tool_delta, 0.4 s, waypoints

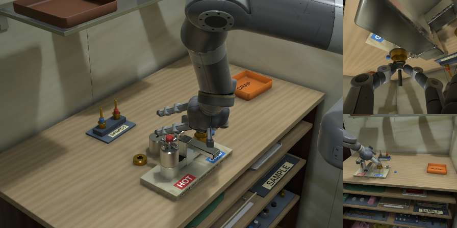R 92 749 1207, -7 76 65, -100 -8 -2, 14, tips 0 -20 176, 30 125 157, 0 18 178, -30 122 159. Camera 860, 0 51 86, 100 0 0

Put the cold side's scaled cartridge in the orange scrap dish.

R500501500500500500486t500536480i500490508m500450466r500492506
